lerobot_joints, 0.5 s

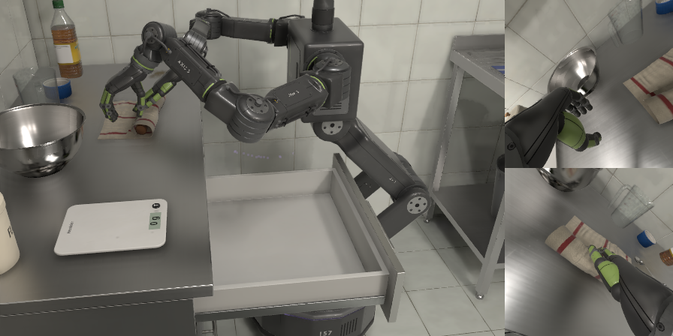R joints 94 17 -86 100 -116 90 -93, 488 17 934, -10 5 -99, 99 -5 -10, 30, tips 56 104 74, 27 143 97, 4 153 102, -18 146 97, -40 117 90. L joints 88 45 -59 90 64 -91 37, 578 251 1041, -1 0 -100, -100 1 1, 46, tips 15 -16 124, 21 -77 126, 4 -77 125, -13 -78 122, -28 -80 109. Torso joints 334. Base. Camera 378 1450 1572, -9 -86 -51, -99 10 -1
{"right_j1.pos": 94.4, "right_j2.pos": 16.8, "right_j3.pos": -86.4, "right_j4.pos": 100.4, "right_j5.pos": -116.3, "right_j6.pos": 89.5, "right_j7.pos": -93.3, "right_grip.pos": 31, "right_thumb_x.pos": 55.7, "right_thumb_y.pos": 103.6, "right_thumb_z.pos": 74.4, "right_index_x.pos": 27.1, "right_index_y.pos": 143.4, "right_index_z.pos": 96.5, "right_middle_x.pos": 4.4, "right_middle_y.pos": 153.0, "right_middle_z.pos": 101.8, "right_ring_x.pos": -17.7, "right_ring_y.pos": 145.8, "right_ring_z.pos": 96.8, "right_little_x.pos": -40.3, "right_little_y.pos": 117.0, "right_little_z.pos": 90.2, "left_j1.pos": 88.4, "left_j2.pos": 44.9, "left_j3.pos": -59.5, "left_j4.pos": 90.2, "left_j5.pos": 64.1, "left_j6.pos": -91.3, "left_j7.pos": 37.3, "left_grip.pos": 48, "left_thumb_x.pos": 14.9, "left_thumb_y.pos": -16.3, "left_thumb_z.pos": 124.5, "left_index_x.pos": 21.0, "left_index_y.pos": -77.3, "left_index_z.pos": 125.7, "left_middle_x.pos": 3.8, "left_middle_y.pos": -77.5, "left_middle_z.pos": 125.2, "left_ring_x.pos": -12.7, "left_ring_y.pos": -77.9, "left_ring_z.pos": 121.7, "left_little_x.pos": -28.0, "left_little_y.pos": -79.5, "left_little_z.pos": 109.5, "t1.pos": 333.9, "forward.pos": 0.0, "left.pos": 0.0, "turn_left.pos": 0.0}

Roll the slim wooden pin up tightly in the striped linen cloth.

{"right_j1.pos": 95.6, "right_j2.pos": 12.6, "right_j3.pos": -81.0, "right_j4.pos": 79.6, "right_j5.pos": -96.8, "right_j6.pos": 95.5, "right_j7.pos": -110.5, "right_grip.pos": 31, "right_thumb_x.pos": 56.4, "right_thumb_y.pos": 103.9, "right_thumb_z.pos": 74.6, "right_index_x.pos": 27.1, "right_index_y.pos": 143.1, "right_index_z.pos": 96.7, "right_middle_x.pos": 4.4, "right_middle_y.pos": 152.9, "right_middle_z.pos": 101.8, "right_ring_x.pos": -17.7, "right_ring_y.pos": 144.8, "right_ring_z.pos": 97.5, "right_little_x.pos": -40.1, "right_little_y.pos": 122.3, "right_little_z.pos": 85.4, "left_j1.pos": 88.4, "left_j2.pos": 44.9, "left_j3.pos": -59.5, "left_j4.pos": 90.3, "left_j5.pos": 64.1, "left_j6.pos": -91.3, "left_j7.pos": 37.3, "left_grip.pos": 48, "left_thumb_x.pos": 15.1, "left_thumb_y.pos": -16.7, "left_thumb_z.pos": 124.4, "left_index_x.pos": 20.9, "left_index_y.pos": -77.3, "left_index_z.pos": 125.7, "left_middle_x.pos": 3.8, "left_middle_y.pos": -77.6, "left_middle_z.pos": 125.3, "left_ring_x.pos": -12.7, "left_ring_y.pos": -78.0, "left_ring_z.pos": 121.7, "left_little_x.pos": -28.0, "left_little_y.pos": -79.7, "left_little_z.pos": 109.4, "t1.pos": 334.0, "forward.pos": 0.0, "left.pos": 0.0, "turn_left.pos": 0.0}
